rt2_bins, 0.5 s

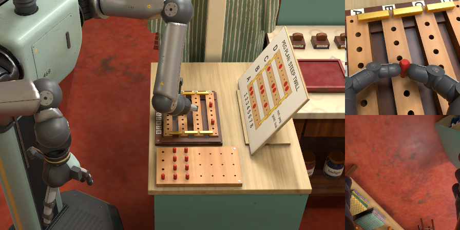R 421 -383 282, 0 0 -100, 0 100 0, 126, tips 0 -75 145, 23 74 147, 0 74 147, -23 74 147. L 414 321 30, -17 72 -67, 98 22 -1, 6, tips 0 14 129, 23 -94 135, 0 -9 131, -23 -96 135. Base. Camera 1007 -999 1300, -32 67 -67, 90 44 1

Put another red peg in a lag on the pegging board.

0 128 128 128 128 128 128 0 128 128 128 128 128 128 128 128 128 128 128 128 129 125 128 128 128 128 255 128 128 128 128 128 128 128 128 128 128 128 128 128 128 128
